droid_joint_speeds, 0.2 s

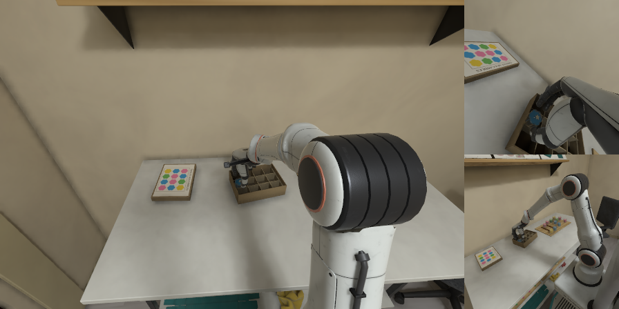R joints -3 15 110 18 18 -33, 685 83 75, 5 1 -100, 98 22 5, 53, tips 21 29 177, 34 104 178, 9 103 178, -14 58 89, -31 57 80. Torso joints 418. Base. Camera 29 152 699, 80 -4 -60, -5 -100 0

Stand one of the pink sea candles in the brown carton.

[0.17, -0.09, -0.08, 0.03, 0.25, -0.26, 0.61, 0.000, 0.000, 0.000, 0.000, 0.000, 0.000, 0.000, 0.000, 0.000, -0.002, 0.000, 0.005, 0.002, 0.000, 0.007, 0.000, 0.000, 0.000, 0.00]
